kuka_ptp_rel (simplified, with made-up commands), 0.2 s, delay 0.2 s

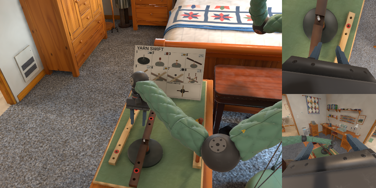R joints 55 35 -21 135 -102 58 -3, 596 -44 667, 37 93 -7, 90 -33 28, 110. L joints 59 48 -64 86 -126 107 137, 834 457 127, -11 37 -92, 96 28 0, 46. Torso joints 813. Camera 365 1142 964, 42 -66 -62, -86 -50 -6

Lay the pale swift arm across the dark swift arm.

R: PTP_REL {A1 0.03, A2 0.00, A3 0.01, A4 0.07, A5 -0.04, A6 0.02, A7 0.08}
L: PTP_REL {A1 1.04, A2 -4.46, A3 -1.31, A4 -6.79, A5 -1.72, A6 -2.12, A7 -2.30}
